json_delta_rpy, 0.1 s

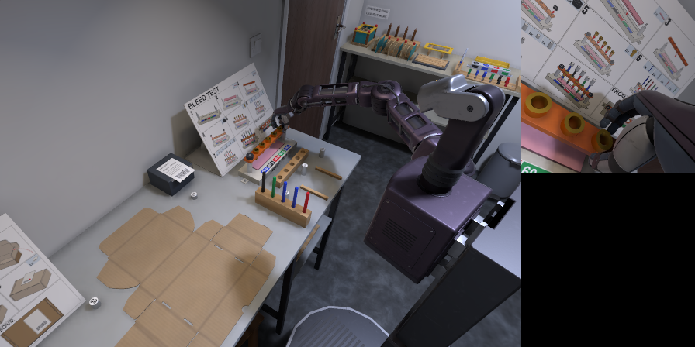R 678 -179 108, 0 1 -100, 99 11 0, 31, tips 12 17 105, 20 61 105, 6 62 105, -9 34 54, -18 33 48. Base. Camera -57 574 843, 54 -49 -69, -65 -76 3

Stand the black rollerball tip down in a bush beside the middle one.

{"arm": {"position": {"x": -0.1, "y": 0.4, "z": 1.6}, "little": {"little_x": -0.4, "little_y": 0.0, "little_z": 1.1}}}
